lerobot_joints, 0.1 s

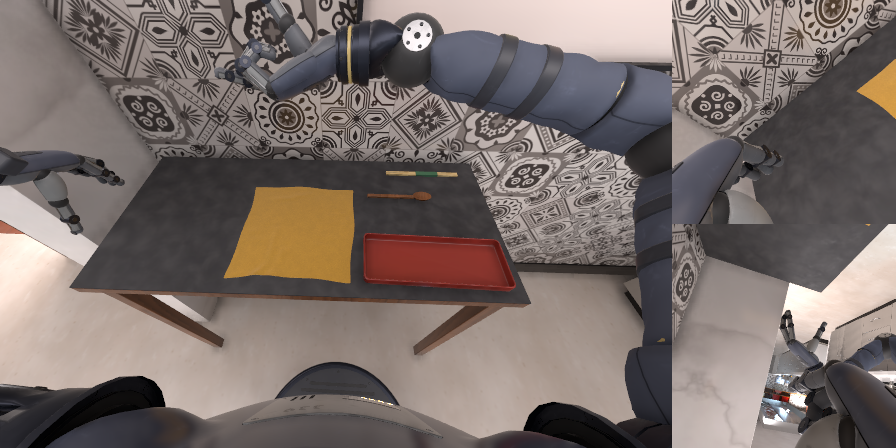R joints 99 28 -85 102 -35 17 -23, 503 150 441, 27 83 49, -27 56 -79, 72, tips 15 -12 123, 15 106 124, 6 44 74, -10 40 66, -21 39 59. L joints -4 60 40 121 69 -97 10, 406 466 203, 0 0 -100, -100 0 0, 96, tips 15 12 123, 21 -106 124, 4 -106 125, -13 -107 122, -28 -104 102. Torso joints 642. Base. Head 3 53. Camera 124 4 545, 60 3 -80, 5 -100 0
{"right_j1.pos": 98.9, "right_j2.pos": 27.6, "right_j3.pos": -85.0, "right_j4.pos": 101.9, "right_j5.pos": -35.2, "right_j6.pos": 16.6, "right_j7.pos": -22.6, "right_grip.pos": 75, "right_thumb_x.pos": 15.1, "right_thumb_y.pos": -12.3, "right_thumb_z.pos": 123.0, "right_index_x.pos": 15.4, "right_index_y.pos": 105.6, "right_index_z.pos": 123.8, "right_middle_x.pos": 5.9, "right_middle_y.pos": 44.0, "right_middle_z.pos": 74.1, "right_ring_x.pos": -9.9, "right_ring_y.pos": 39.9, "right_ring_z.pos": 66.3, "right_little_x.pos": -21.0, "right_little_y.pos": 39.3, "right_little_z.pos": 59.4, "left_j1.pos": -4.1, "left_j2.pos": 60.3, "left_j3.pos": 39.8, "left_j4.pos": 121.1, "left_j5.pos": 68.5, "left_j6.pos": -96.8, "left_j7.pos": 10.4, "left_grip.pos": 100, "left_thumb_x.pos": 15.0, "left_thumb_y.pos": 12.0, "left_thumb_z.pos": 123.1, "left_index_x.pos": 21.1, "left_index_y.pos": -105.7, "left_index_z.pos": 124.2, "left_middle_x.pos": 4.0, "left_middle_y.pos": -106.2, "left_middle_z.pos": 125.3, "left_ring_x.pos": -12.6, "left_ring_y.pos": -106.9, "left_ring_z.pos": 121.5, "left_little_x.pos": -28.1, "left_little_y.pos": -104.4, "left_little_z.pos": 102.2, "t1.pos": 642.3, "forward.pos": 0.0, "left.pos": 0.0, "turn_left.pos": 0.0, "pan.pos": 3.0, "tilt.pos": 53.3}

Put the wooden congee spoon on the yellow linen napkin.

{"right_j1.pos": 96.1, "right_j2.pos": 30.5, "right_j3.pos": -84.9, "right_j4.pos": 102.3, "right_j5.pos": -18.0, "right_j6.pos": 0.6, "right_j7.pos": -10.7, "right_grip.pos": 74, "right_thumb_x.pos": 14.9, "right_thumb_y.pos": -12.0, "right_thumb_z.pos": 123.1, "right_index_x.pos": 15.7, "right_index_y.pos": 105.7, "right_index_z.pos": 124.2, "right_middle_x.pos": 5.9, "right_middle_y.pos": 44.0, "right_middle_z.pos": 74.0, "right_ring_x.pos": -10.0, "right_ring_y.pos": 40.0, "right_ring_z.pos": 66.2, "right_little_x.pos": -20.8, "right_little_y.pos": 39.2, "right_little_z.pos": 59.3, "left_j1.pos": -4.2, "left_j2.pos": 60.2, "left_j3.pos": 39.8, "left_j4.pos": 121.2, "left_j5.pos": 68.4, "left_j6.pos": -96.8, "left_j7.pos": 10.3, "left_grip.pos": 100, "left_thumb_x.pos": 15.0, "left_thumb_y.pos": 12.0, "left_thumb_z.pos": 123.1, "left_index_x.pos": 21.1, "left_index_y.pos": -105.6, "left_index_z.pos": 124.2, "left_middle_x.pos": 4.0, "left_middle_y.pos": -106.2, "left_middle_z.pos": 125.3, "left_ring_x.pos": -12.6, "left_ring_y.pos": -106.9, "left_ring_z.pos": 121.5, "left_little_x.pos": -28.1, "left_little_y.pos": -104.4, "left_little_z.pos": 102.2, "t1.pos": 643.1, "forward.pos": 0.0, "left.pos": 0.0, "turn_left.pos": 0.0, "pan.pos": 3.0, "tilt.pos": 53.3}
